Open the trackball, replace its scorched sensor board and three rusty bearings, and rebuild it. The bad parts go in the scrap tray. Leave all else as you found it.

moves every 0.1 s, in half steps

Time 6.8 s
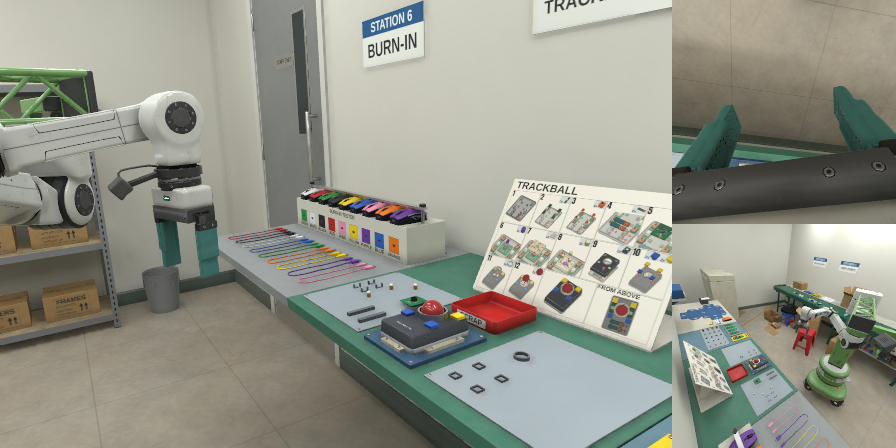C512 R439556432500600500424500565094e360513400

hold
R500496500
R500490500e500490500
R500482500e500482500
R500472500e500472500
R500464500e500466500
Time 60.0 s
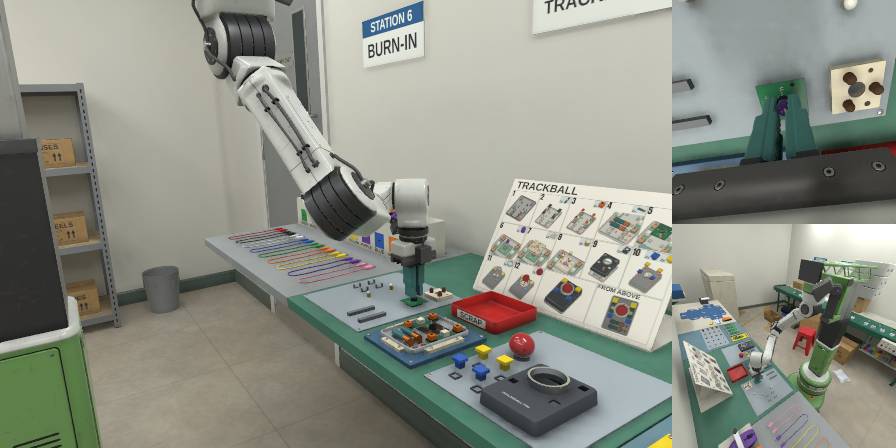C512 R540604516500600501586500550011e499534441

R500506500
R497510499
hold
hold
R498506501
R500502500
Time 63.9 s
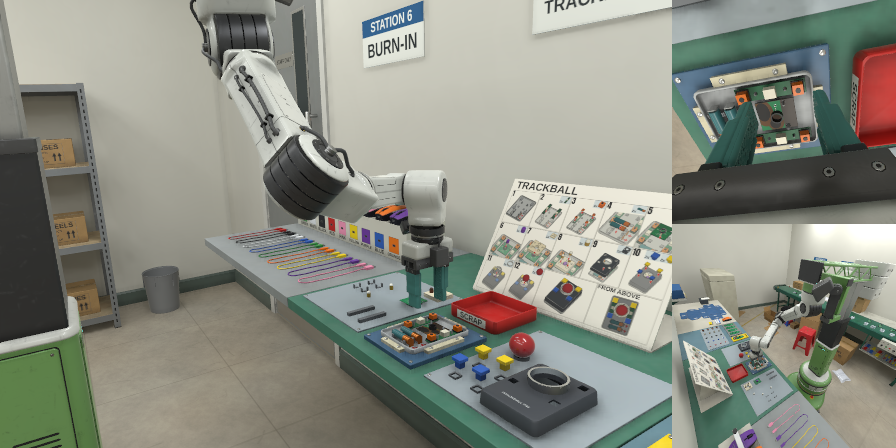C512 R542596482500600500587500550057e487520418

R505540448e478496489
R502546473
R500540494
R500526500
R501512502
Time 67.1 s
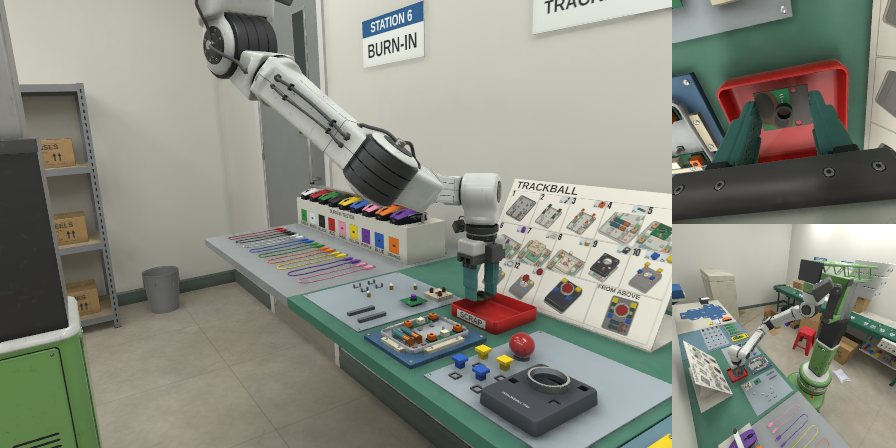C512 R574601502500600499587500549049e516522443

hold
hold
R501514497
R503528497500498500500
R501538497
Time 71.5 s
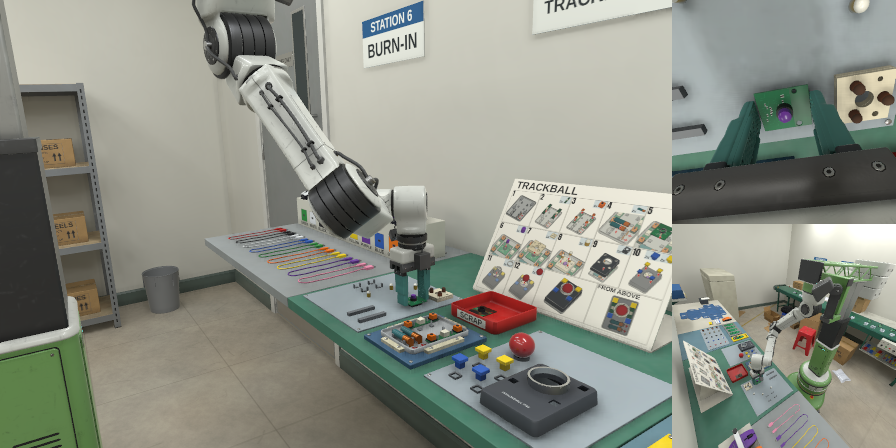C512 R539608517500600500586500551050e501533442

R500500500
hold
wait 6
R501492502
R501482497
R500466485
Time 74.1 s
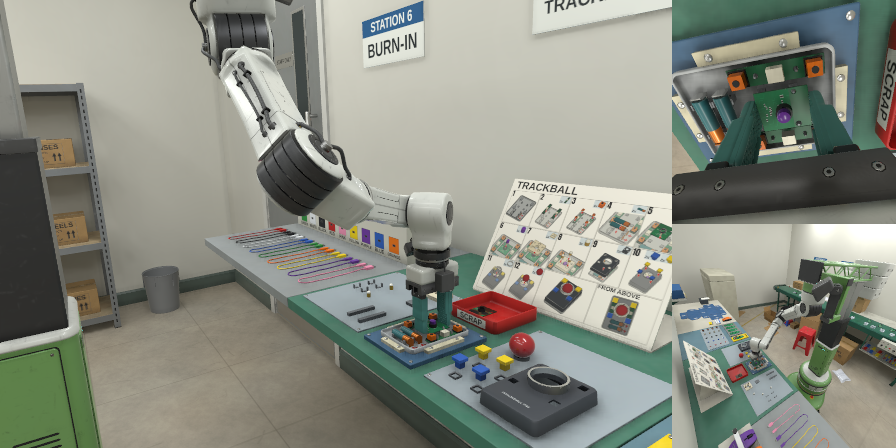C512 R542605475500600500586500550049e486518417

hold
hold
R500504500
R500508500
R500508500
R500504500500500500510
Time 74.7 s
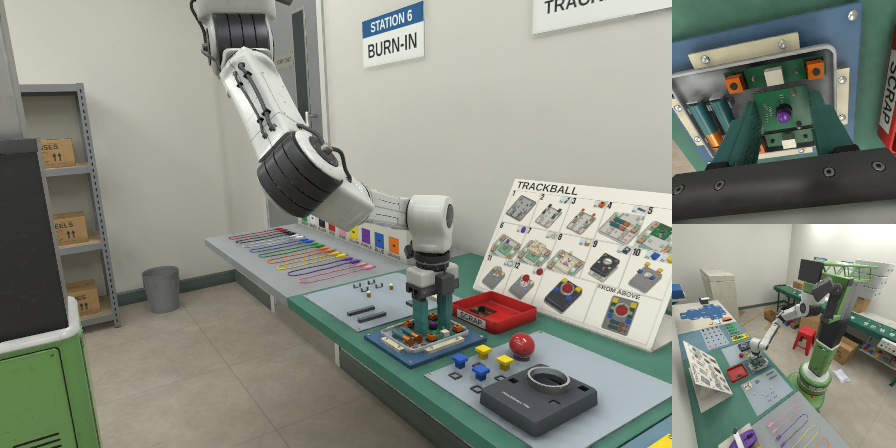C512 R542607475500600500586500550049e486519417

R500502500500500500508
hold
hold
hold
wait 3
R498490501
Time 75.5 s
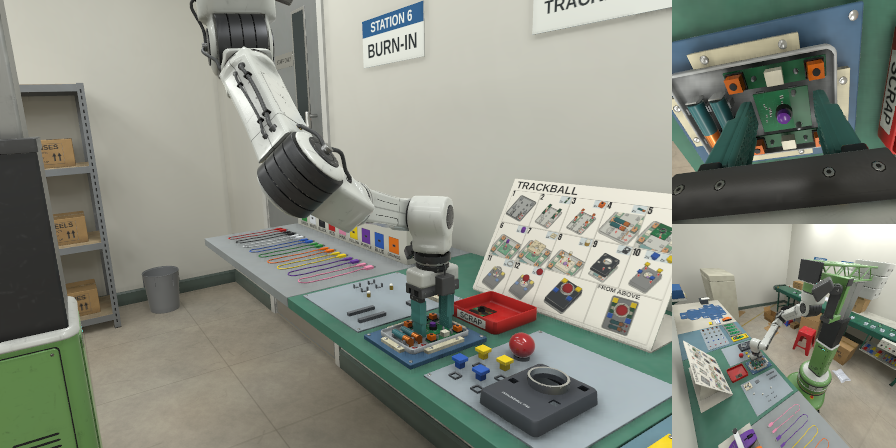C512 R542607475500600500586500550057e486519418

R498480501
R500470500
R502464504500500500460
R508460525500500500460
R517462551500500500460e540500518
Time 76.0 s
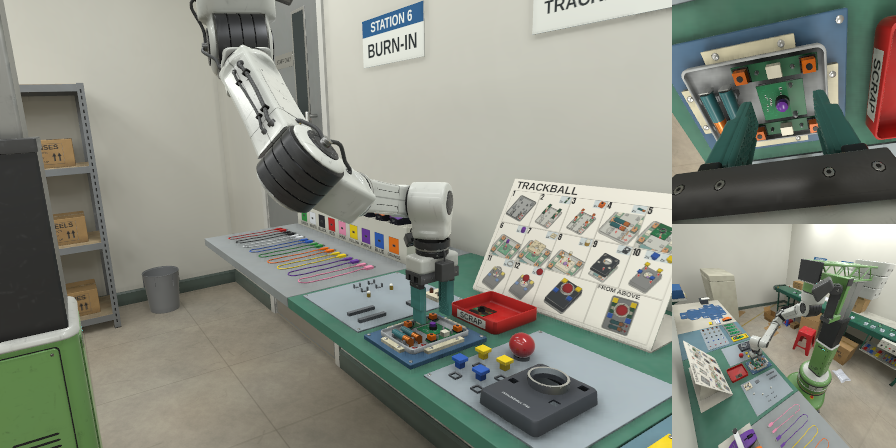C512 R543599477500600500587500550057e487517416

R525474581e559512538
R529486596e566522555
R532494604e565530568
R532500604e563528574
R530506604502500499469e561526579
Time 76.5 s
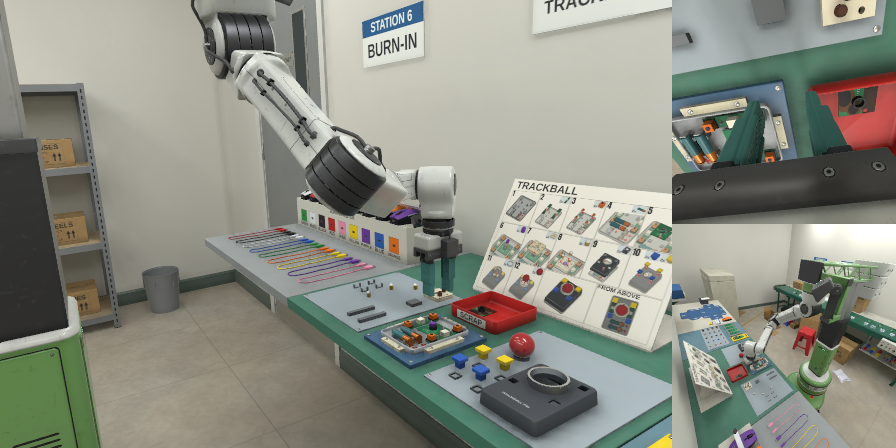C512 R550596498500600500586500550043e504522431

R529510603e557522580
R531514600
R528516593
R522520573
R515522552
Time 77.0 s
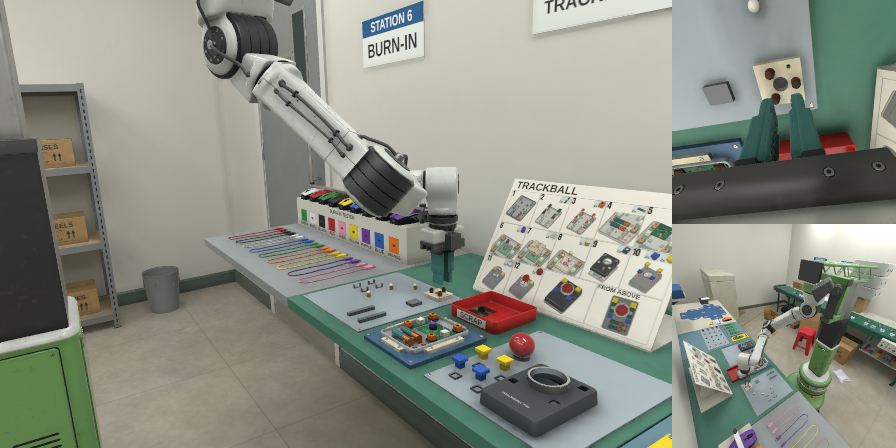C512 R557599523499600500587500550017e516527451

R509514527
hold
hold
hold
hold
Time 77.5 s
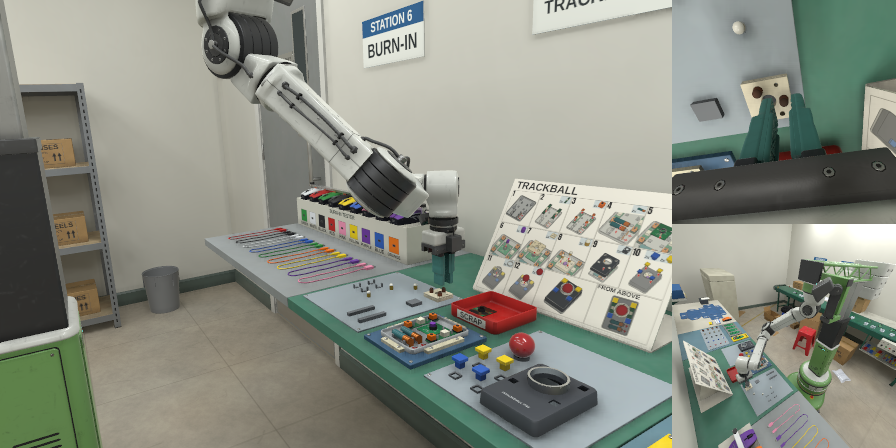C512 R559602528500600500587500550017e517528455

R500512500
R500522500e500502506
R500524500
R502516499500500500484
R499510498
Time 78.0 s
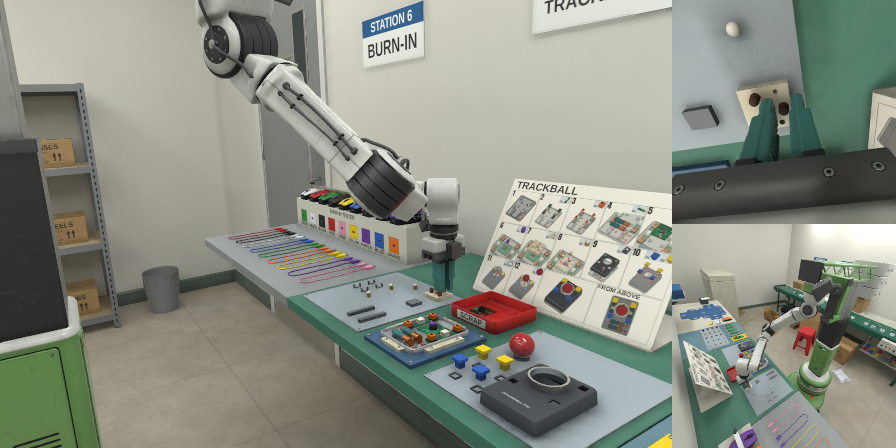C512 R559606528500600500587500550017e517529456

R500504500
R500502500
hold
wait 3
R500494500
R500486500
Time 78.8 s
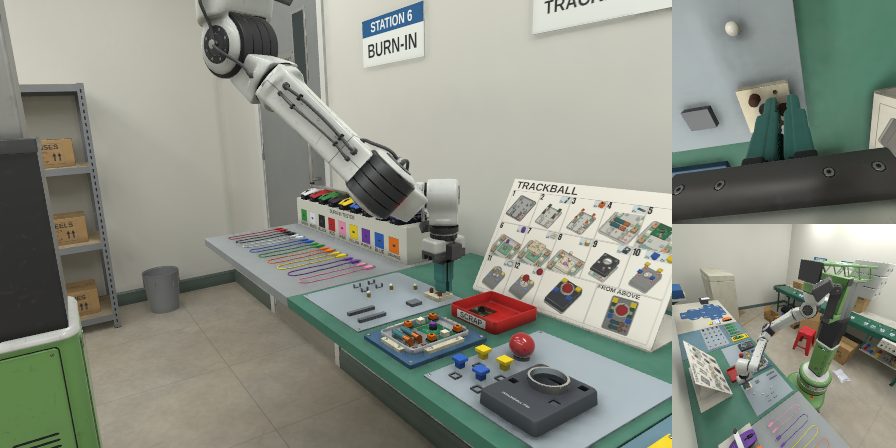C512 R559606528500600500586500550009e517529456

R500472500
R500462496
R507460475e504480472
R512464450e499476457
R519478425e489478446
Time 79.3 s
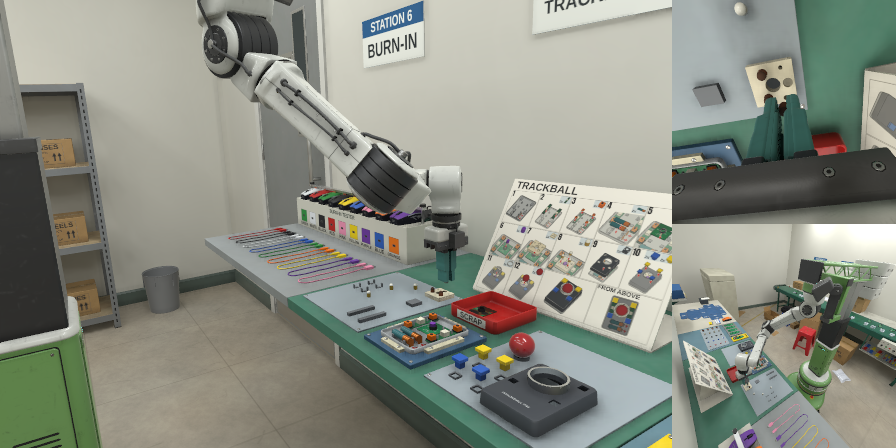C512 R561598523500600500587500550009e517525450

R520490414e479482444
R523502410e479484448
R521508415e479486455
R517514432e483490468
R512514452
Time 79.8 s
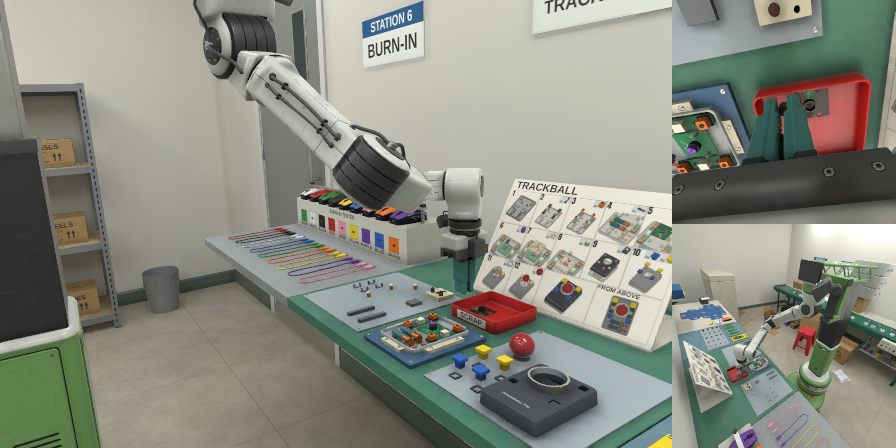C512 R565598503500600501587500550009e512522438

R507512475
R502504490
hold
hold
hold
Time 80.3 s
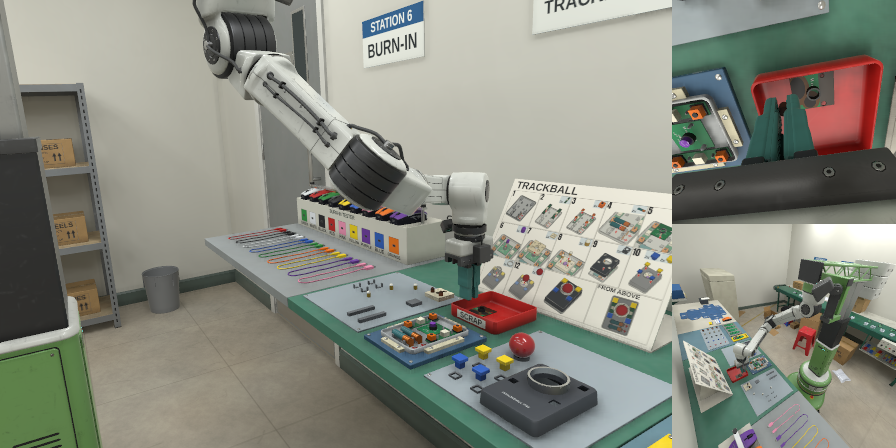C512 R567600499500600501587500550009e510521437

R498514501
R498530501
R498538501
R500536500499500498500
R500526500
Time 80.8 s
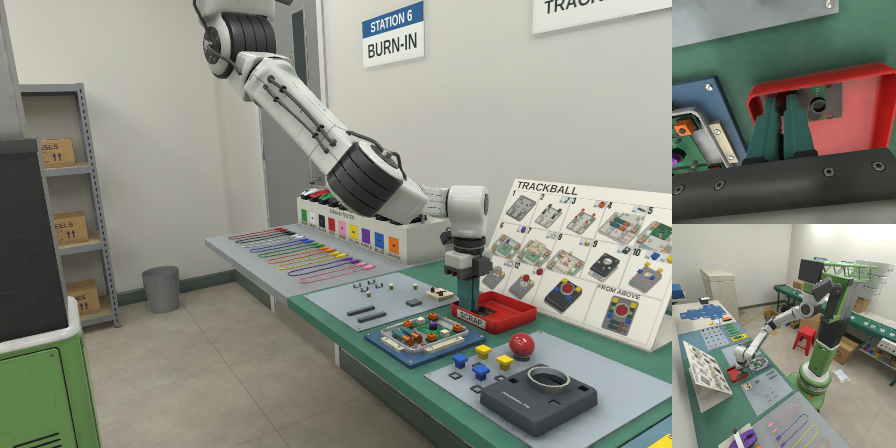C512 R566607499500600500587500550009e509524439

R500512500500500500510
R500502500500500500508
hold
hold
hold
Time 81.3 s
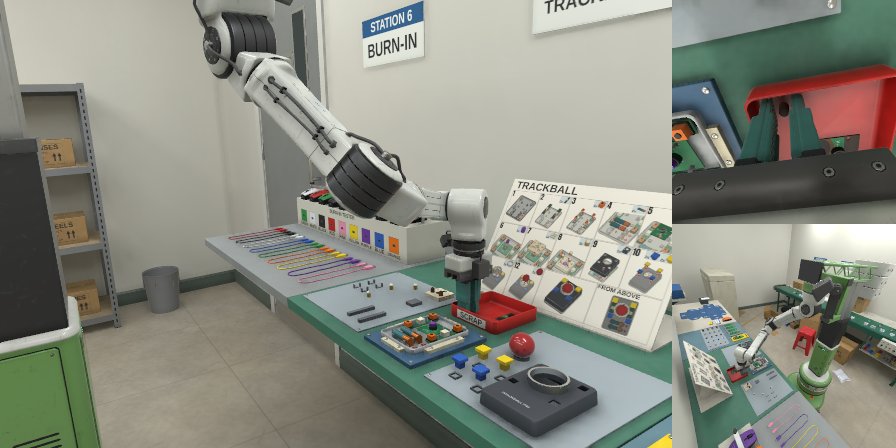C512 R566608499500600500587500550017e509525440

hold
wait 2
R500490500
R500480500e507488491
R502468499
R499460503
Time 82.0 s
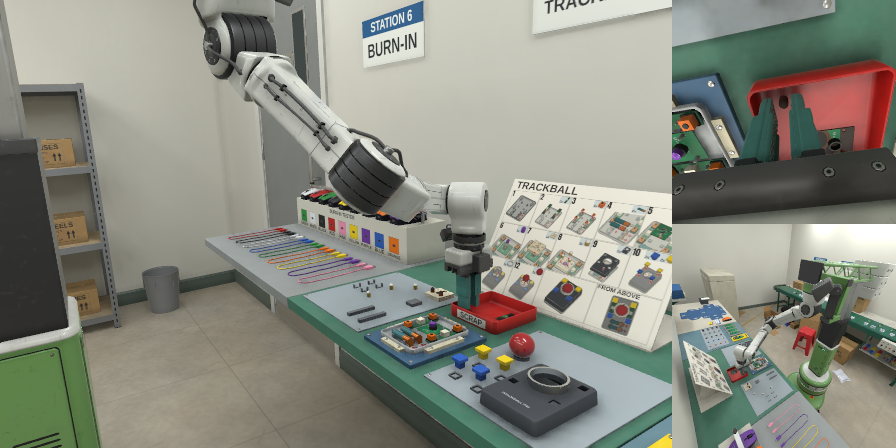C512 R567604499500600500587500550017e510523438

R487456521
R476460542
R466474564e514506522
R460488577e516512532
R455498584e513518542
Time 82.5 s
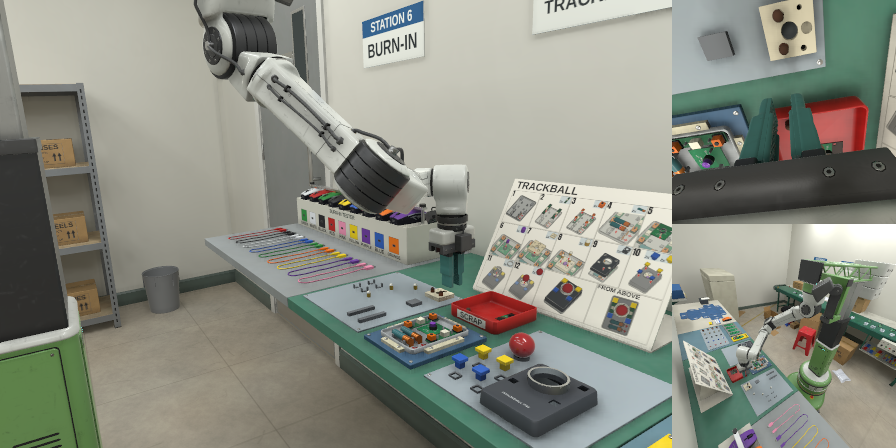C512 R559597513500600500587500550017e512524441

R453502585e511524547
R456506583e511526552
R456512583e508526555
R458516580e506524556
R459520573e503524555
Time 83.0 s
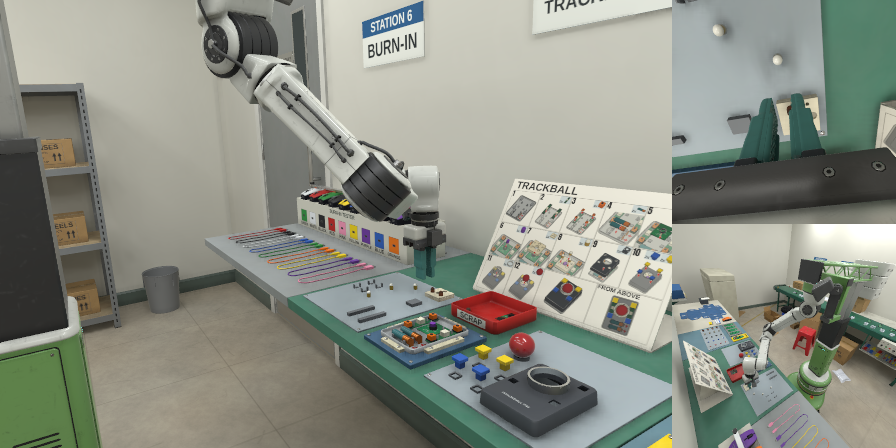C512 R548599534500600500587500550017e515530455

R469524556e501520545
R479524539
R489516520
hold
hold
hold
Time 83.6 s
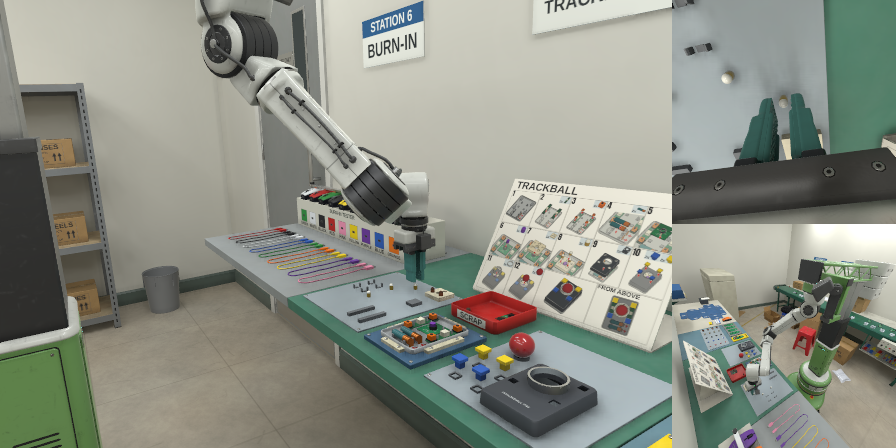C512 R544604541500600500587500550017e515533462

R499510498
R499522498
R499524498
R499516498500500500484
R500508500
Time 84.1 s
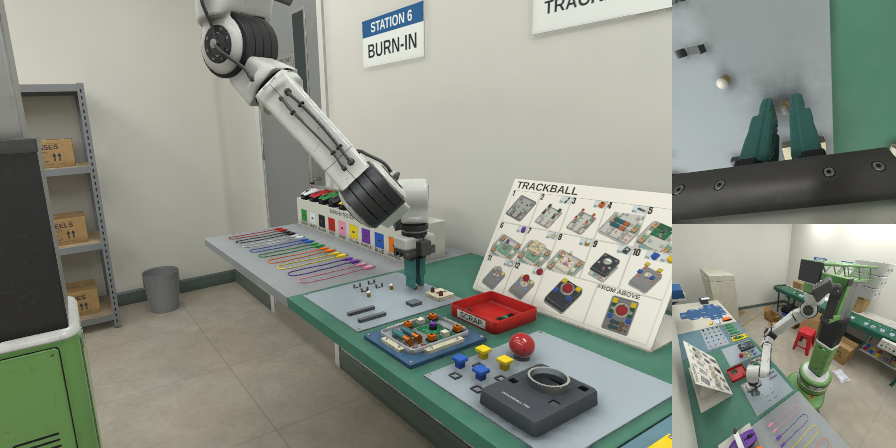C512 R544608541500600500587500550017e514535462

R500504500
R500502500
hold
hold
hold
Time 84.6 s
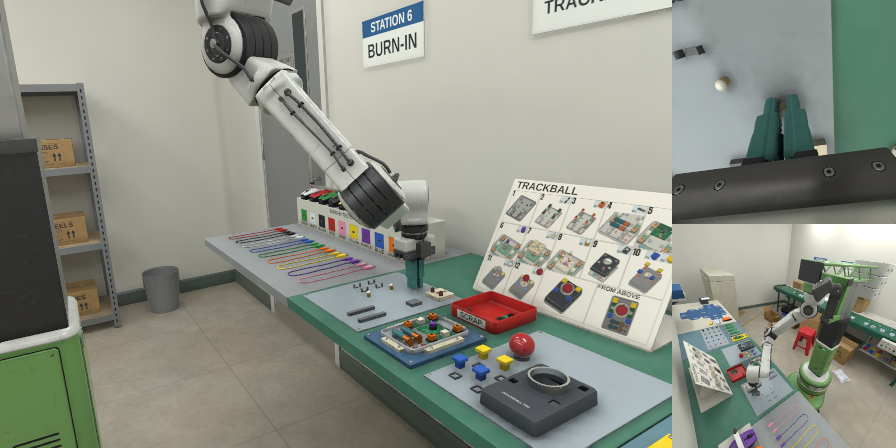C512 R544608541500600500587500550009e513535463

hold
hold
R500484500
R504468498
R514456488e515482483
R527454476e519474477
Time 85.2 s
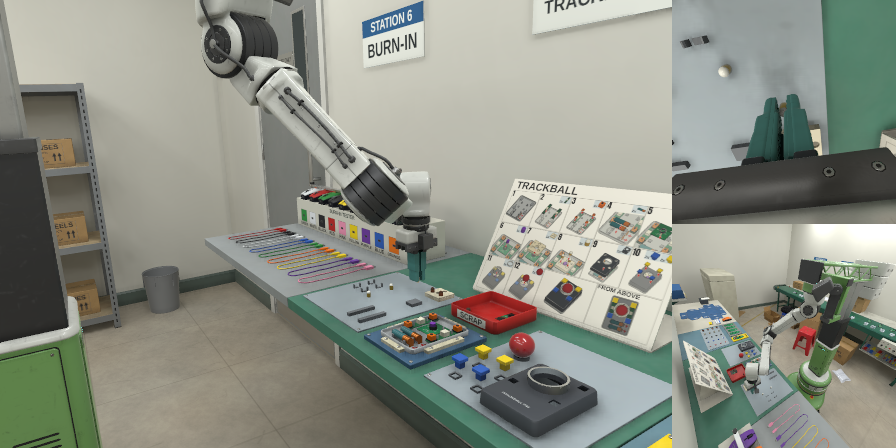C512 R546602539500600500587500550009e515533461

R547462461e516472472
R559476450e514474470
R557496450e509480475
R546510459e505488485
R526522479e500498496
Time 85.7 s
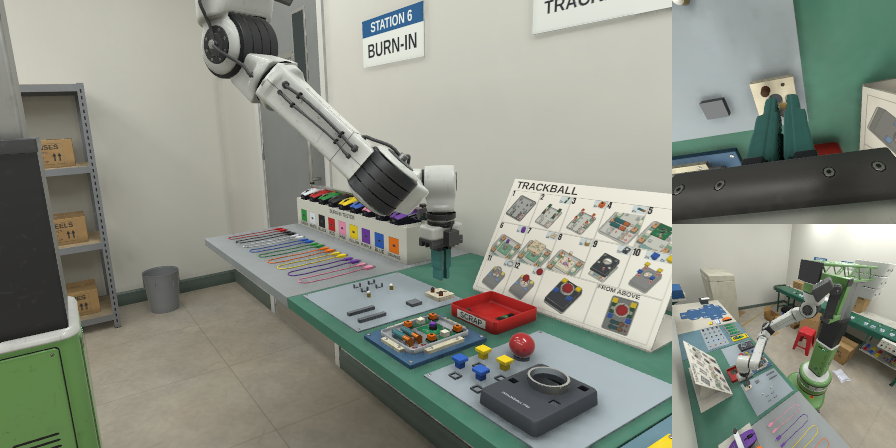C512 R559599528500600500587500550009e518528455

R508528492
R500520500
hold
hold
hold
R500492500
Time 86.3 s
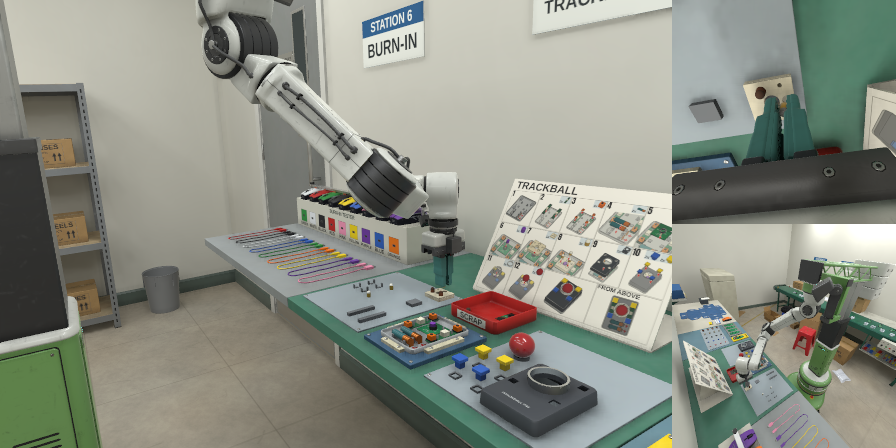C512 R559603528500600500587500550009e517528455

R500486500
R503488501
R504498505
R503518503
R501534502
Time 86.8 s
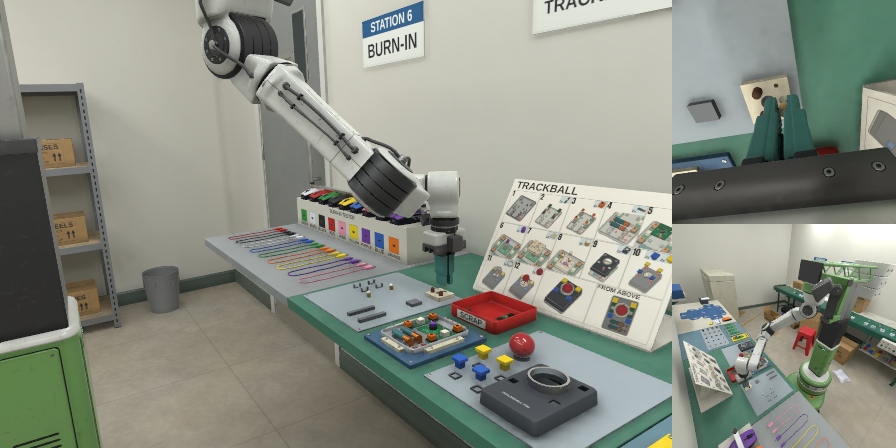C512 R560603529500600500587500550009e518528456

R500530500
R500516500
hold
hold
hold
R500498500
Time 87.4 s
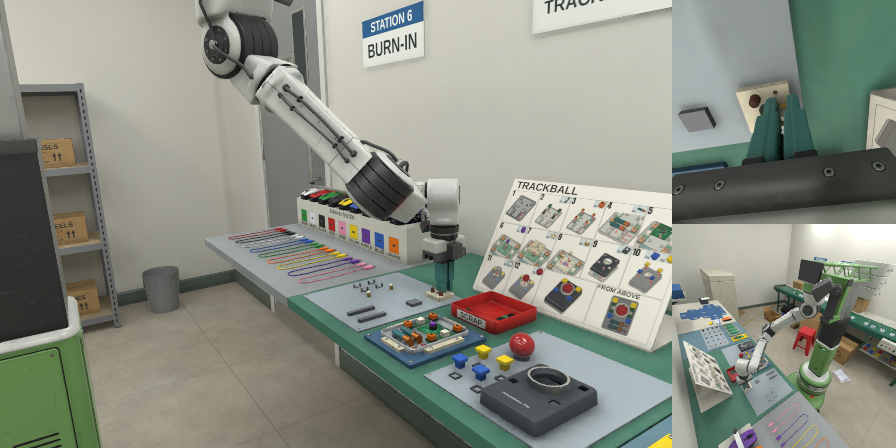C512 R560607529500600500587500550009e516530457

R500496500500492500500
R500496500500456500500e523472493
R500496500500416500500
R500498500500396500500e544446492
R500500500500398500500
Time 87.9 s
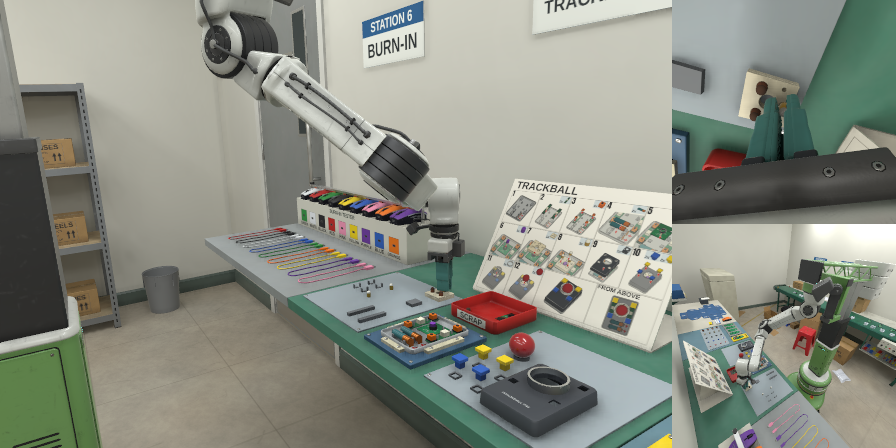C512 R560606529500600500544500590009e523522455

R499502498500434500500
hold
R498504501
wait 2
R500508500
R500514500
